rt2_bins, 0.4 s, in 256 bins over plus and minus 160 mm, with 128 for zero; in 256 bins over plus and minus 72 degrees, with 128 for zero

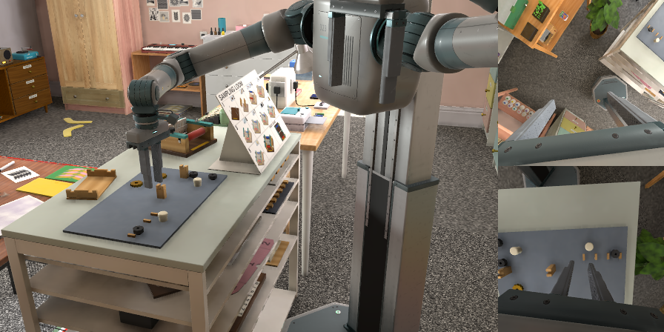R 589 -221 115, -1 0 -100, 83 55 -1, 34. L 384 420 495, 0 0 -100, 0 -100 0, 128. Base. Camera 923 1087 698, -41 -83 -38, -89 45 -2

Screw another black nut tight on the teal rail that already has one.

0 152 182 102 128 127 137 187 128 129 128 128 128 128 0 128 128 128
